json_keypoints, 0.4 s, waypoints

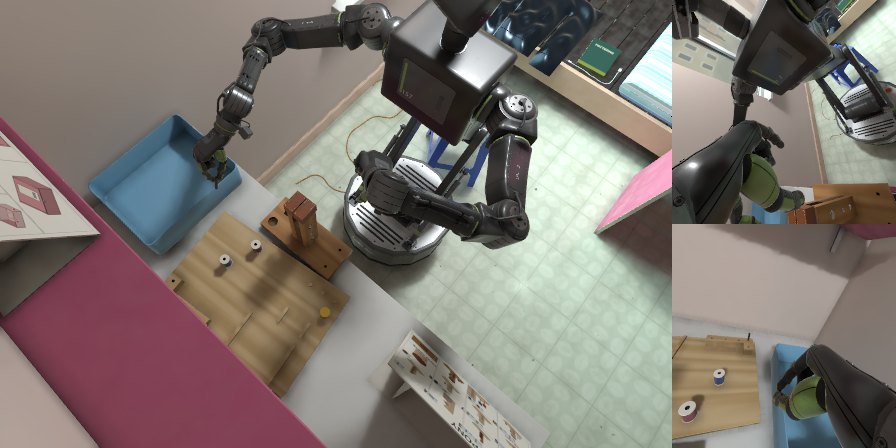R 619 -302 214, 29 26 -92, 91 -37 18, 0, tips 15 37 124, 16 55 125, 7 45 64, -10 41 57, -22 41 52. L 422 66 380, 16 -31 -94, 90 44 1, 46, tips 15 -5 124, 15 -88 125, 7 -43 74, -10 -40 66, -21 -39 59. Base. Camera 803 305 1261, -27 -24 -93, -67 74 1
{"right": {"points": [583.5, -333.8, 324.8, 609.6, -298.5, 212.7, 627.8, -306.0, 216.3], "thumb": [15.1, 36.6, 124.0], "index": [16.2, 55.2, 125.2], "middle": [6.7, 44.5, 63.7], "ring": [-10.3, 41.5, 56.6], "little": [-21.7, 41.1, 51.5]}, "left": {"points": [402.5, 102.3, 492.5, 451.5, 80.1, 380.3, 392.2, 51.3, 379.5], "thumb": [15.2, -5.0, 124.4], "index": [14.9, -88.4, 125.4], "middle": [6.5, -43.4, 73.7], "ring": [-10.2, -40.0, 66.0], "little": [-21.2, -39.2, 59.4]}, "base": [0.0, 0.0, 0.000]}

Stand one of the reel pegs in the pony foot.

{"right": {"points": [483.7, -211.7, 308.2, 508.6, -173.1, 196.9, 525.3, -184.0, 198.7], "thumb": [16.2, 43.3, 121.9], "index": [17.2, 48.0, 122.8], "middle": [6.7, 44.5, 63.5], "ring": [-10.5, 41.7, 56.4], "little": [-21.3, 41.1, 51.4]}, "left": {"points": [402.4, 103.1, 492.6, 451.5, 80.8, 380.4, 392.1, 52.0, 379.6], "thumb": [15.4, -4.3, 124.4], "index": [14.9, -88.7, 125.4], "middle": [6.6, -43.4, 73.8], "ring": [-10.3, -39.9, 66.0], "little": [-20.8, -39.2, 59.3]}, "base": [-0.1, 0.0, 0.000]}
